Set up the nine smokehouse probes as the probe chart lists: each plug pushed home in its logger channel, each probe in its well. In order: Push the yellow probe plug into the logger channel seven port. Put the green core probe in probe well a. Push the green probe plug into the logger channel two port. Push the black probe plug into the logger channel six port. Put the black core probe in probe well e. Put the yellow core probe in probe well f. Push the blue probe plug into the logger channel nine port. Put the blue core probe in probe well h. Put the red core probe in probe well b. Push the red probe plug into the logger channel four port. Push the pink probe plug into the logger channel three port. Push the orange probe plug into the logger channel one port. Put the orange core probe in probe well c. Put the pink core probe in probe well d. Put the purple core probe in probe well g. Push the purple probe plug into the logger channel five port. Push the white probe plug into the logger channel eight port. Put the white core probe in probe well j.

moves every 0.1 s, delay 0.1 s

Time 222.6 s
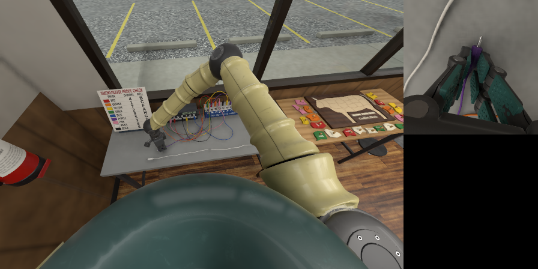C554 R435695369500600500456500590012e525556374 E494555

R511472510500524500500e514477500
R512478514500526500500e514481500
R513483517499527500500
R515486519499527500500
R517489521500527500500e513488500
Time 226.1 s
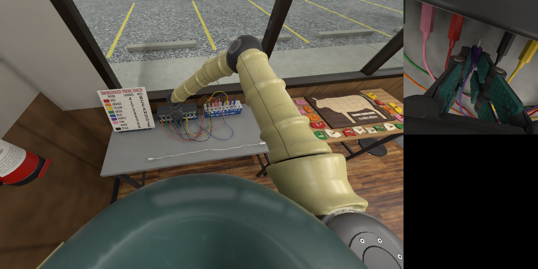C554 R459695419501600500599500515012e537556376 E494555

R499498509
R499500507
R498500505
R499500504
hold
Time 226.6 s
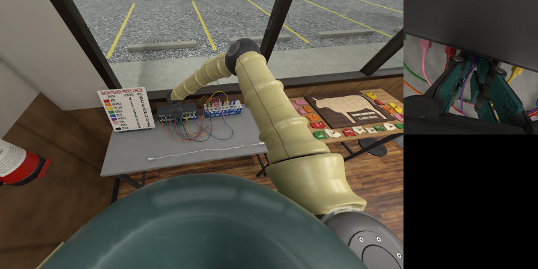C554 R459695422501600500599499515012e537557376 E494555

hold
hold
R499501503
R499501507
R498501509
R498501510e504508501
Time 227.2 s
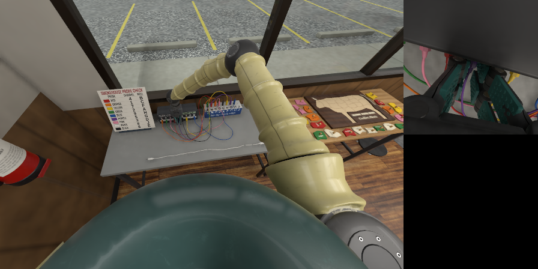C554 R458695424501600499599500515012e536559377 E494555

Re504506501
R499501505501500501500
hold
hold
R499501503
R500501501501500500510
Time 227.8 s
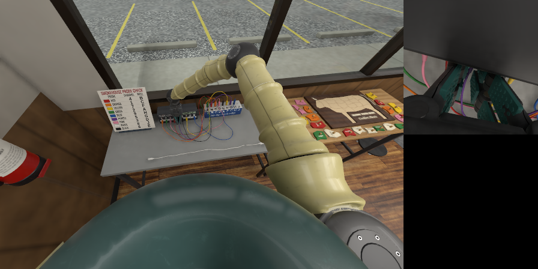C554 R458695424500600499599500514012e537560377 E494555

R500501501501500500508
hold
hold
hold
hold
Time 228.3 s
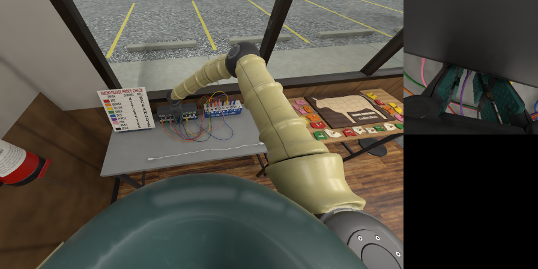C554 R458695424500600500599500514020e537560377 E494555

hold
hold
R500499499
hold
R500499499
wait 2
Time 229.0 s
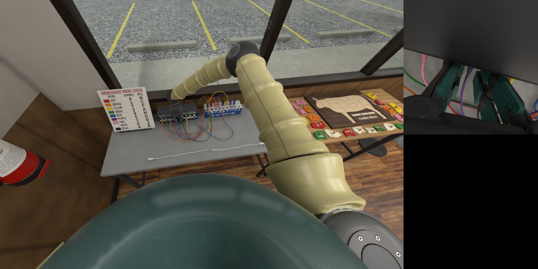C554 R458695424500600500599500514020e537559377 E494555

R500479495500498500500
R500458489500494500500
R497451481500486500500e511462496
R492459472499479500500e511471496
R485472465499476500500e503476495
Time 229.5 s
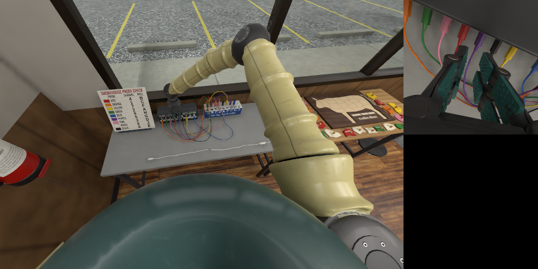C554 R457677417500600500594500533020e541544375 E494555

R479484459500475500500e494482495
R476493455500475500500e489490496
R475498453499475500500e486496497
R476500454499475500500e483498497
R476501456500475500500e481500497
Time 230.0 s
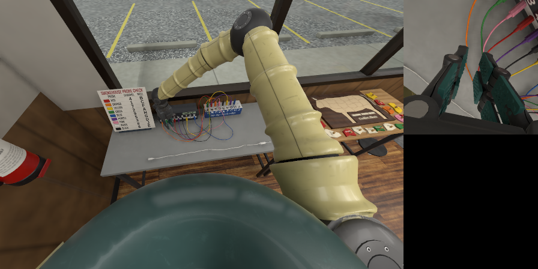C554 R445673393500600500570500572020e535538373 E494555

R475501455500475500500e480499496
R475502455500475500540e478501496
R475502455500475500540e477501495
R475502455499475500540e477503495
R476504456499476500534e476506495
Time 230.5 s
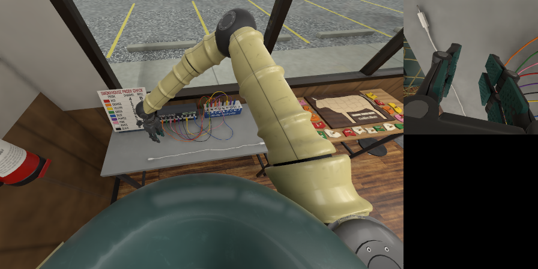C554 R431674369500600500529500596060e523538370 E494555

R476509456500476500500e475509495
R479520462500475500500
R484530469500476500500
R491534483500483500500
R497531495500490500500e490525501
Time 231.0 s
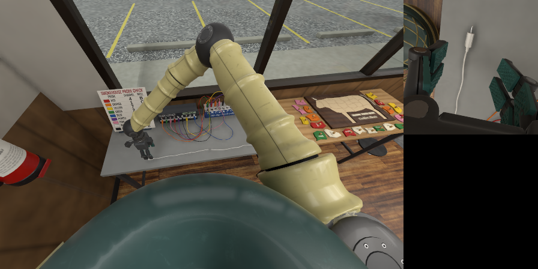C554 R421686352501600500487500599072e509547368 E494555

R500518500500495501500
R501506499
hold
hold
R500510498500502500460
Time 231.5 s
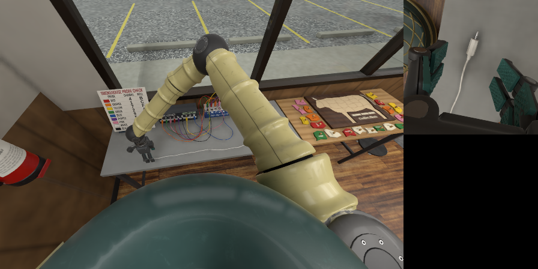C554 R421690351500600500483500599072e509551369 E494555

R500519497499504500460
R500521497500503500460
R499518499500501500473e495515500
R500514500
R501510500
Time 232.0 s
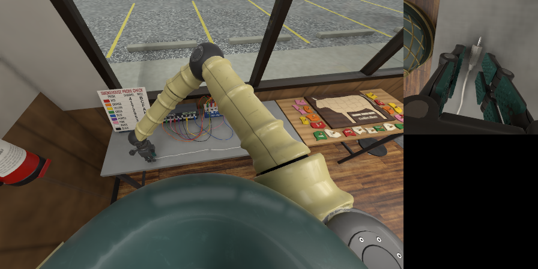C554 R421700351500600500487500599027e506558368 E494555

R500507500
R499505499
hold
R500502500500500500473
hold
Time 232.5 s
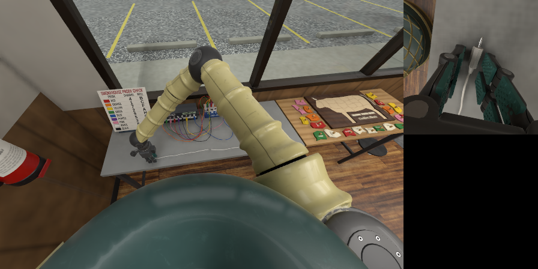C554 R421702351500600500487500599024e505559368 E494555

hold
hold
hold
hold
R505480501500505500500e509485502
R511460504500510500500e518468503
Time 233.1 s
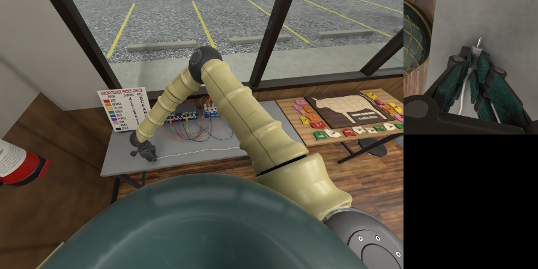C554 R422699350500600500489500599012e506557368 E494555

R521455514500516500500e529461505
R530464522499521500500e535467506
R536476531499524500500e538476507
R538487536500525499500e537484507
R539493537500524499500e537489507
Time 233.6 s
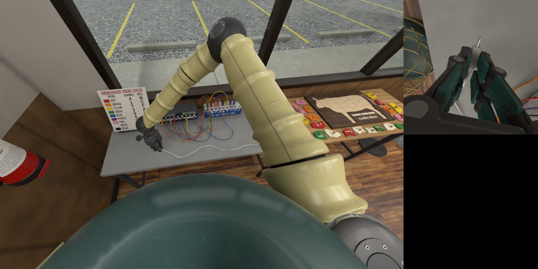C554 R438683363500600500527500596012e524541371 E494555

R539495537500524500500e537491506
R539496537500524500500
R540496538500524499500
R539496538500524499500e533492502
R539497537500524500500e534495502
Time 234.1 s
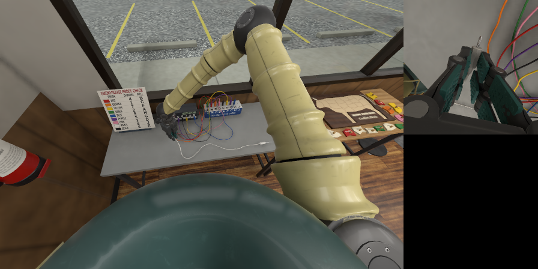C554 R459680383500600500567500575012e543537373 E494555

R539497536500524500500e533496501
R539497537500524500500e531498501
R537499538500523499500e528501501
R535503540500524499500e523504501
R528513540501524500500e514513503
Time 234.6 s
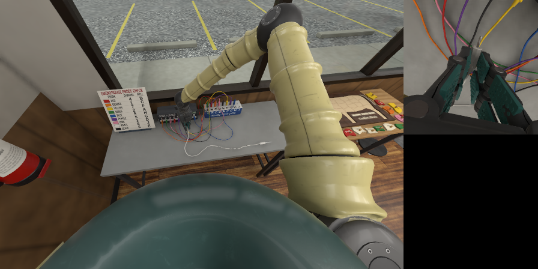C554 R480680403500600499593500538012e559537374 E494555

R520522539501522500500
R510528532500515500500
R500526523501508500500
R497516511
hold
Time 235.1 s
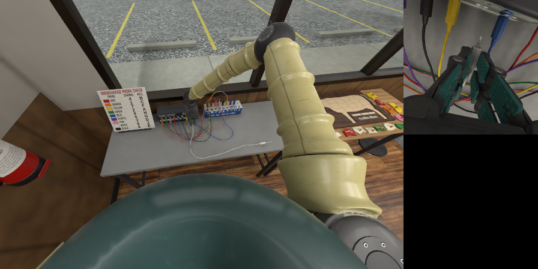C554 R485692418500600500599500514012e558548376 E494555

R499499499500500500500
hold
hold
hold
hold
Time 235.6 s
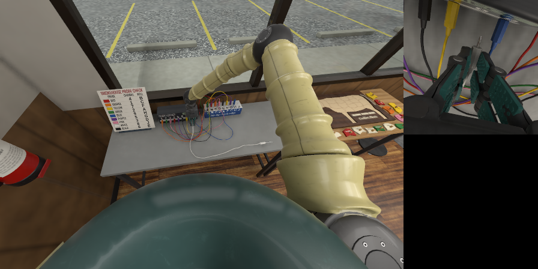C554 R485692418500600500599500514012e558548376 E494555

hold
R499499500
hold
hold
hold
R496506501
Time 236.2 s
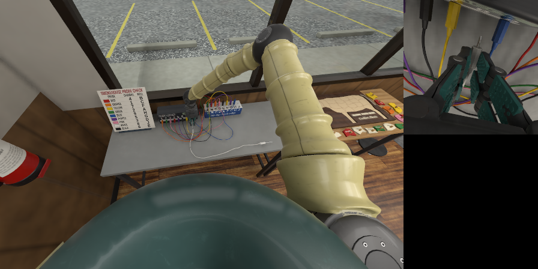C554 R485692418500600500599500514012e558548376 E494555

R491511503e493512502
R492509509e495513502
R495502514e497511502
R498498513
R499499509
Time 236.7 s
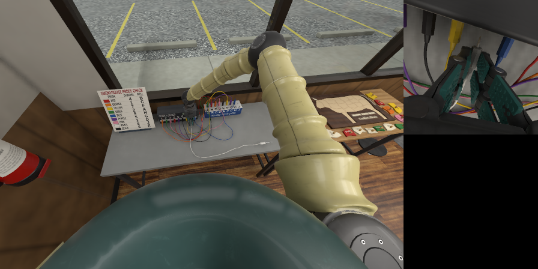C554 R482695422500600499599500514012e556554377 E494555

R499500507
R499500506
R499500504
hold
hold
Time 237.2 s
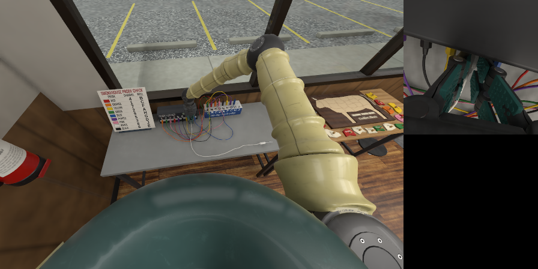C554 R482695425500600499599500514012e555555377 E494555

R499500503
R499500505
hold
R499500502
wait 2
R499500503
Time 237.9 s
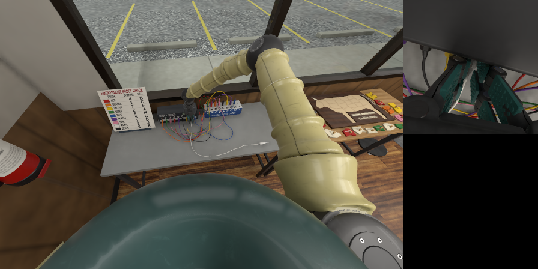C554 R482695426500600499599500514012e555555377 E494555

R498500505
R498500507
R498500508
R498500508
hold
